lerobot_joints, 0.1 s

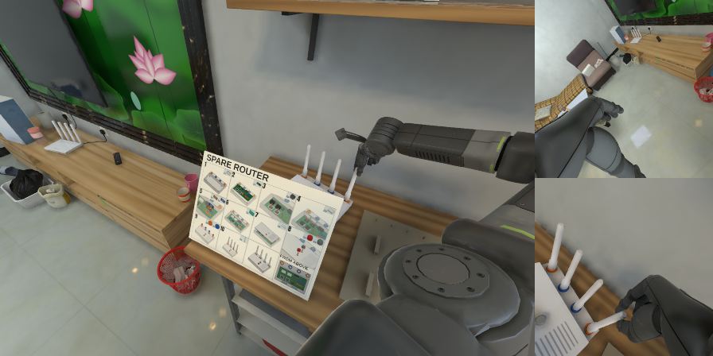R joints 64 106 -78 104 55 -57 74, 309 -658 179, 1 -2 -100, 51 -86 2, 0, tips 10 36 124, 21 54 126, 6 45 69, -10 42 62, -21 41 56. L joints 55 111 -18 125 101 -81 36, 295 417 426, 0 0 -100, -98 -17 0, 96, tips 15 12 123, 21 -106 124, 4 -106 125, -13 -107 122, -28 -104 102. Torso joints 318. Base. Head -39 40. Camera 66 -55 638, 58 -48 -66, -63 -77 1
{"right_j1.pos": 63.6, "right_j2.pos": 106.5, "right_j3.pos": -78.5, "right_j4.pos": 104.5, "right_j5.pos": 55.4, "right_j6.pos": -57.3, "right_j7.pos": 74.3, "right_grip.pos": 0, "right_thumb_x.pos": 10.0, "right_thumb_y.pos": 36.1, "right_thumb_z.pos": 124.0, "right_index_x.pos": 21.1, "right_index_y.pos": 54.0, "right_index_z.pos": 125.6, "right_middle_x.pos": 6.4, "right_middle_y.pos": 44.8, "right_middle_z.pos": 69.4, "right_ring_x.pos": -9.9, "right_ring_y.pos": 41.6, "right_ring_z.pos": 61.9, "right_little_x.pos": -21.3, "right_little_y.pos": 40.8, "right_little_z.pos": 55.6, "left_j1.pos": 54.9, "left_j2.pos": 110.9, "left_j3.pos": -18.3, "left_j4.pos": 124.7, "left_j5.pos": 101.1, "left_j6.pos": -81.2, "left_j7.pos": 35.7, "left_grip.pos": 100, "left_thumb_x.pos": 15.1, "left_thumb_y.pos": 12.0, "left_thumb_z.pos": 123.1, "left_index_x.pos": 21.1, "left_index_y.pos": -105.7, "left_index_z.pos": 124.2, "left_middle_x.pos": 4.0, "left_middle_y.pos": -106.2, "left_middle_z.pos": 125.3, "left_ring_x.pos": -12.5, "left_ring_y.pos": -106.9, "left_ring_z.pos": 121.5, "left_little_x.pos": -28.1, "left_little_y.pos": -104.4, "left_little_z.pos": 102.2, "t1.pos": 318.4, "forward.pos": 0.0, "left.pos": 0.0, "turn_left.pos": 0.0, "pan.pos": -39.3, "tilt.pos": 40.1}

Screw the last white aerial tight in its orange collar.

{"right_j1.pos": 63.6, "right_j2.pos": 106.5, "right_j3.pos": -78.4, "right_j4.pos": 104.5, "right_j5.pos": 55.4, "right_j6.pos": -57.4, "right_j7.pos": 74.4, "right_grip.pos": 0, "right_thumb_x.pos": 19.6, "right_thumb_y.pos": 47.5, "right_thumb_z.pos": 119.9, "right_index_x.pos": 18.8, "right_index_y.pos": 42.3, "right_index_z.pos": 120.9, "right_middle_x.pos": 6.4, "right_middle_y.pos": 44.7, "right_middle_z.pos": 68.5, "right_ring_x.pos": -10.0, "right_ring_y.pos": 41.5, "right_ring_z.pos": 61.9, "right_little_x.pos": -21.3, "right_little_y.pos": 40.9, "right_little_z.pos": 55.2, "left_j1.pos": 55.0, "left_j2.pos": 110.9, "left_j3.pos": -18.4, "left_j4.pos": 124.7, "left_j5.pos": 101.1, "left_j6.pos": -81.2, "left_j7.pos": 35.7, "left_grip.pos": 100, "left_thumb_x.pos": 15.1, "left_thumb_y.pos": 12.0, "left_thumb_z.pos": 123.1, "left_index_x.pos": 21.1, "left_index_y.pos": -105.7, "left_index_z.pos": 124.2, "left_middle_x.pos": 4.0, "left_middle_y.pos": -106.2, "left_middle_z.pos": 125.3, "left_ring_x.pos": -12.5, "left_ring_y.pos": -106.9, "left_ring_z.pos": 121.5, "left_little_x.pos": -28.1, "left_little_y.pos": -104.4, "left_little_z.pos": 102.2, "t1.pos": 318.4, "forward.pos": -0.1, "left.pos": -0.1, "turn_left.pos": 0.0, "pan.pos": -39.3, "tilt.pos": 40.1}
